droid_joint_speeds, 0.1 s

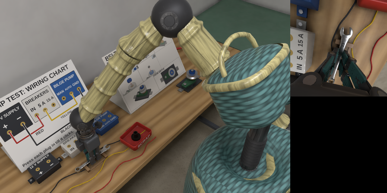R joints 140 -14 41 105 -27 -39 146, 582 202 877, -1 0 -100, -100 -9 1, 13. Torso joints 555. Base. Camera -140 439 1874, 59 -43 -69, -63 -78 -6

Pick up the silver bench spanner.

[0.14, 0.19, 0.14, -0.02, 0.00, -0.28, -0.02, 1.00, 0.007, 0.000, 0.000, 0.00]
